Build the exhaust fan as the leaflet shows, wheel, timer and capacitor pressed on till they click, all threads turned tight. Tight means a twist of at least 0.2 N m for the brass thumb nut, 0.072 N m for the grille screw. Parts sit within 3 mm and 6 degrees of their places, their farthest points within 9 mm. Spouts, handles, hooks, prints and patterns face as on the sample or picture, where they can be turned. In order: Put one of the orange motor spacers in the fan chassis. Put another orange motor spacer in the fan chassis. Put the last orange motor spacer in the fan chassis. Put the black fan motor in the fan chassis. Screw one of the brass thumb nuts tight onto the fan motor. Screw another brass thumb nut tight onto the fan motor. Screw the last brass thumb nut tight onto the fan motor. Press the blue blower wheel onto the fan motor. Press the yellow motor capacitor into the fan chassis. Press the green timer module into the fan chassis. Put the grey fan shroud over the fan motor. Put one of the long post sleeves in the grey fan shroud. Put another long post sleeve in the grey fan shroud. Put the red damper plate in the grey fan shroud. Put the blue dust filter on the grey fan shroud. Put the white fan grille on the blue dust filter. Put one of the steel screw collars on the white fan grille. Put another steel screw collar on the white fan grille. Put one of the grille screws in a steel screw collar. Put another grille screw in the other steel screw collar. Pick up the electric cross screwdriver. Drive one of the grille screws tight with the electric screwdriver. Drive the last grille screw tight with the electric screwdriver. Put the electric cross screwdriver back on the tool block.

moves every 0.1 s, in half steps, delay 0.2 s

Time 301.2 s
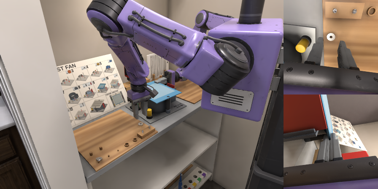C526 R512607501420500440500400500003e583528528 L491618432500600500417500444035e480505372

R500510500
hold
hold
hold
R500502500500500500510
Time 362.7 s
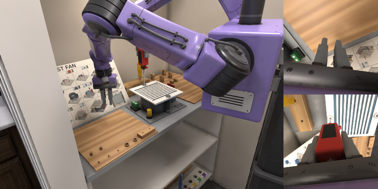C526 R496566495499600499570500429047e570479471 L455602435500600500400500493018e479506366

hold
hold
R500510500
R500512500
R500510500
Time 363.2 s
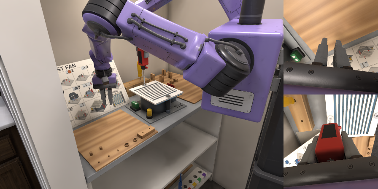C526 R496566495499600499570500429047e570479471 L455601435500600500400500493018e479506365

hold
hold
R500510500
R500512500
hold
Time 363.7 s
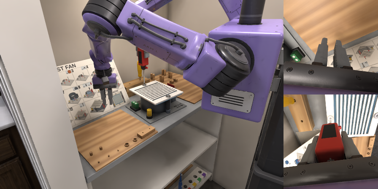C526 R496566495499600499570500429047e570479471 L455601435500600500400500493018e479506365

R500510500
hold
hold
R500510500
R500510500
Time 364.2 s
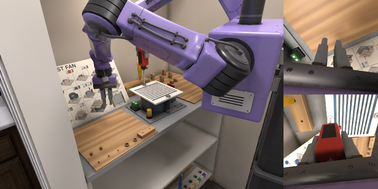C526 R496566495499600499570500429047e570479471 L455601435500600500400500493018e479506365

hold
hold
R500510500
R500512500
hold
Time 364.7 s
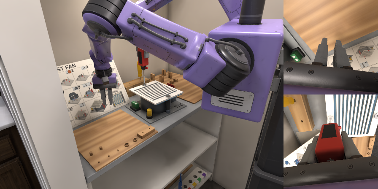C526 R496566495499600499570500429047e570479471 L455601435500600500400500493018e479506365

R500510500
hold
hold
hold
R500510500
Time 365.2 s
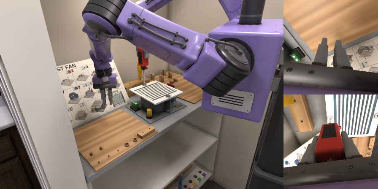C526 R496566495499600499570500429047e570479471 L455601435500600500400500493018e479506365

hold
R500512500
hold
R500510500
hold
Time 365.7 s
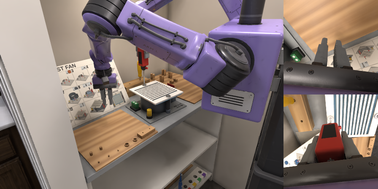C526 R496567495499600499570500429047e570479471 L455601435500600500400500493018e479506365

hold
hold
hold
hold
hold
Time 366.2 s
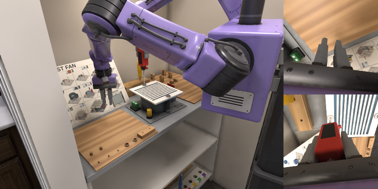C526 R496567495499600499571500430047e570479471 L455601435500600500400500493018e479506365

R502510501501498498500
R502508501501494498500
R502506501500488497500
R502504501500482497500
R502502501500482497500
